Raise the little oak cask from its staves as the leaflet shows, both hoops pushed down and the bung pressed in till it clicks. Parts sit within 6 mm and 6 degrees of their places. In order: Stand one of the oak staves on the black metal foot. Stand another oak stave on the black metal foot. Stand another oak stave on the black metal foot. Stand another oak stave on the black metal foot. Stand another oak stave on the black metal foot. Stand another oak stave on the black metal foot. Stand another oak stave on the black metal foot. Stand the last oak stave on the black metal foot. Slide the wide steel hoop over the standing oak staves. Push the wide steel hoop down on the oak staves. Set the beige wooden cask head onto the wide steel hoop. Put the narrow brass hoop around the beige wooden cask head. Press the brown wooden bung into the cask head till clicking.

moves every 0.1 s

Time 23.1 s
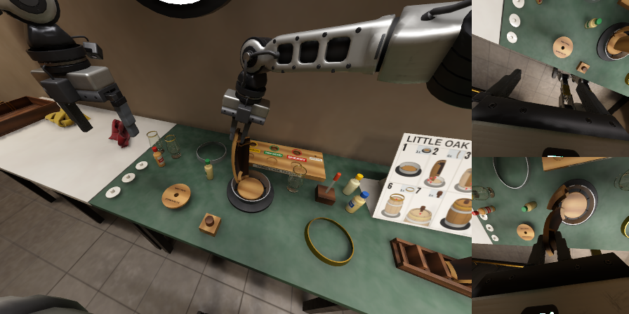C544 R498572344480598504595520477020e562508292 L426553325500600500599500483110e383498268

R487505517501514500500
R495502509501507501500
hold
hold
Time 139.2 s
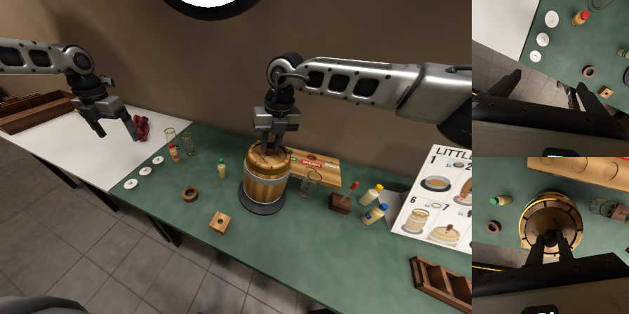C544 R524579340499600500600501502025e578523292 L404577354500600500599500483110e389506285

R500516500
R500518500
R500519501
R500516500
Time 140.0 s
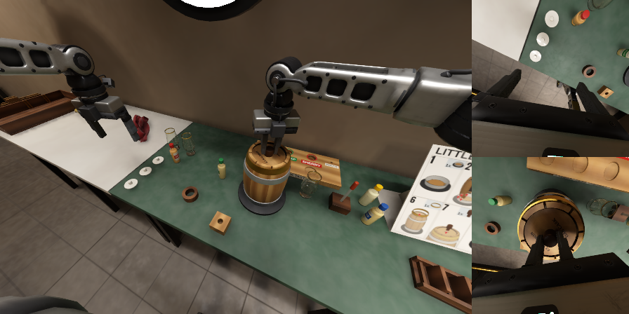C544 R524581340500600501600500502025e578524292 L404577354500600500599500483110e389506286

R500504500
R500500500499500500515
hold
R500499500
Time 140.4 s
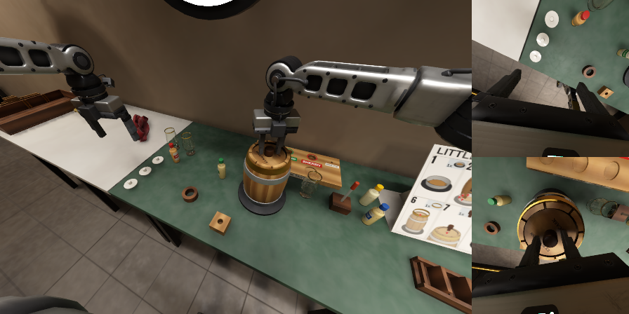C544 R524581339500600500600500502040e578524292 L404577354500600500599500483110e389506285

hold
R500498500
R500492501e499491499
R500483500e500488498
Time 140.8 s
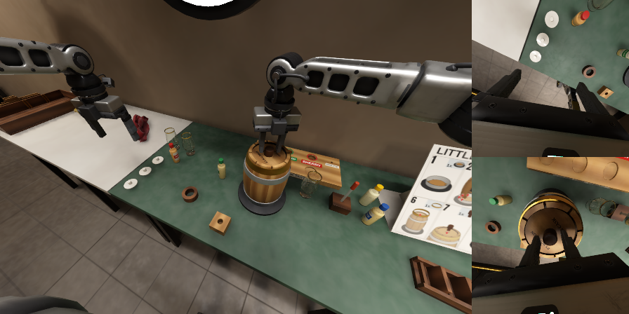C544 R524578339500600500600500502040e578522291 L404577354500600500599500483110e389506285

R501473497
R504468492500500500540
R511471479500500500540
R518477466499500500540
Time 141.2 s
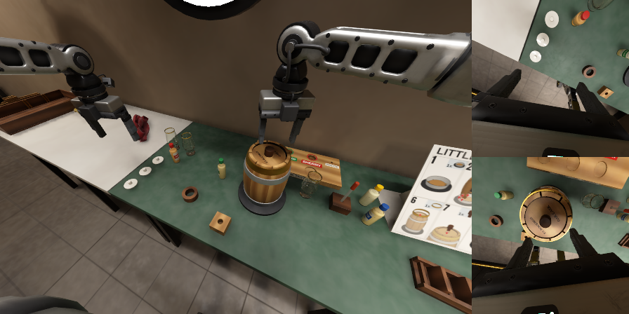C544 R526567335500600501600500502074e582516289 L404577354500600500599500483110e389506285

R522480460499500500536
R520482460
R516487469
R510492480
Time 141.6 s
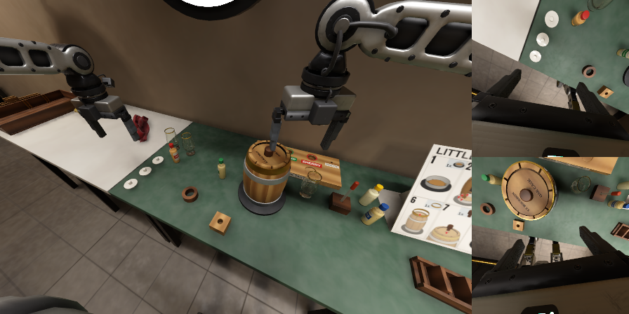C544 R535559318500600500600500502110e595512280 L404577354500600500599500483110e389506285

R505496490
hold
hold
hold
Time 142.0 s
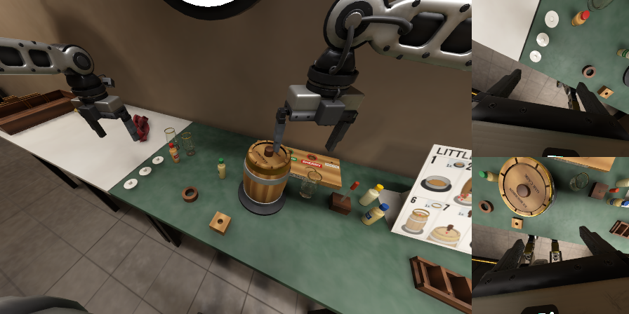C544 R535558316500600500600500502110e597511279 L404577354500600500599500483110e389506285

hold
hold
hold
hold
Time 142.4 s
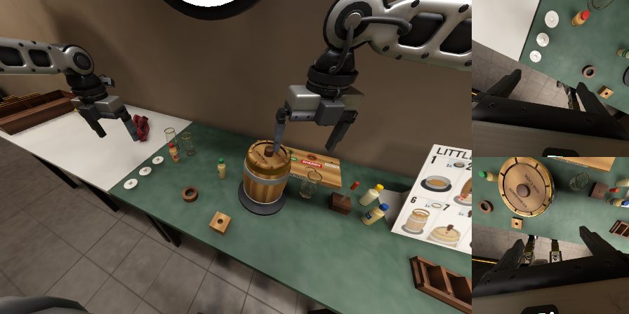C544 R535558316500600500600500502110e597512279 L404577354500600500599500483110e389506285

hold
hold
hold
hold
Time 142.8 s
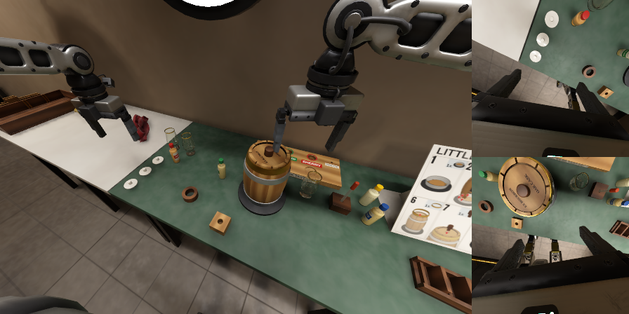C544 R535558316500600500600500502110e597512279 L404577354500600500599500483110e389506285

done
